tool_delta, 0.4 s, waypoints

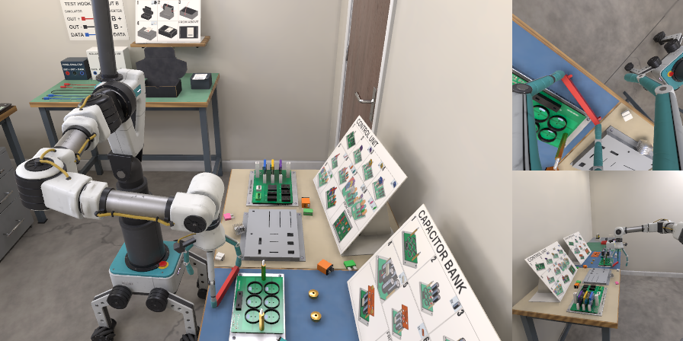R -129 776 748, -2 100 8, -12 -8 99, 139, tips 0 -79 199, 58 34 201, -70 42 199. Base. Camera 799, -1 51 86, 100 2 0

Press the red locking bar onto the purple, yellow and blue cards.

R501501493500500500491t500508502i502501500m510489502 B500500500
